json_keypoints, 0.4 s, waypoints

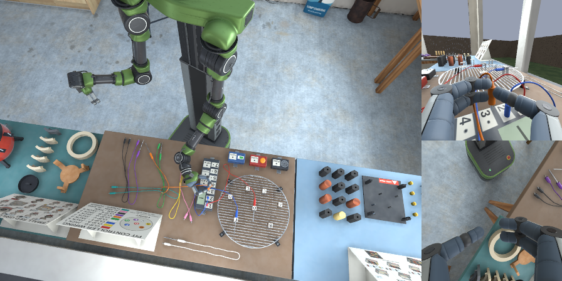R 366 -453 1017, 1 25 -97, 46 86 23, 23, tips 0 -20 130, 12 20 131, -12 19 130. L 454 406 956, -1 100 1, 100 1 -7, 3, tips 0 10 126, 12 -9 129, -12 -10 130. Base. Camera 747 604 2389, -35 -22 -91, -53 85 0
{"right": {"points": [365.1, -483.3, 1133.6, 356.7, -471.7, 1012.6, 376.3, -435.0, 1022.3], "thumb": [0.0, -20.4, 129.6], "index": [11.5, 19.5, 130.7], "middle": [-11.5, 19.5, 130.4]}, "left": {"points": [455.9, 285.7, 954.6, 465.6, 405.9, 955.2, 443.0, 405.6, 956.8], "thumb": [0.0, 10.3, 126.2], "index": [11.5, -8.5, 129.4], "middle": [-11.5, -10.3, 130.2]}, "base": [0.0, 0.0, 0.000]}

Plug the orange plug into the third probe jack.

{"right": {"points": [365.0, -483.4, 1133.6, 356.6, -472.0, 1012.5, 376.3, -435.2, 1022.2], "thumb": [0.0, -20.3, 129.7], "index": [11.5, 19.9, 130.5], "middle": [-11.5, 19.3, 130.3]}, "left": {"points": [449.7, 285.5, 926.5, 459.0, 405.5, 932.0, 439.1, 405.3, 933.3], "thumb": [0.0, 0.8, 120.5], "index": [11.5, -0.2, 124.6], "middle": [-11.5, 0.0, 124.0]}}
